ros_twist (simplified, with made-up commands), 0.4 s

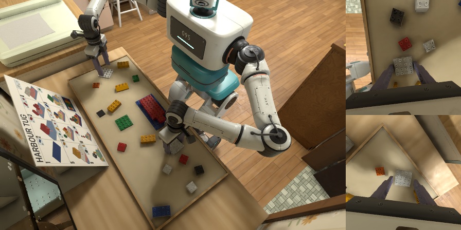R 407 -330 54, 0 0 -100, -79 -61 0, 74. L 393 233 24, 0 0 -100, 100 8 0, 73. Base. Camera 638 489 816, -36 -40 -84, -77 64 2

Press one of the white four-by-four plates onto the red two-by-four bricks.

right_twist: {linear: {x: 0.000, y: 0.000, z: 0.000}, angular: {x: 0.00, y: 0.00, z: 0.00}}
right_gripper: {position: 0.074}
left_twist: {linear: {x: 0.001, y: 0.000, z: 0.002}, angular: {x: 0.00, y: 0.00, z: 0.00}}
left_gripper: {position: 0.023}
cmd_vel: {linear: {x: 0.000, y: 0.000}, angular: {z: 0.000}}
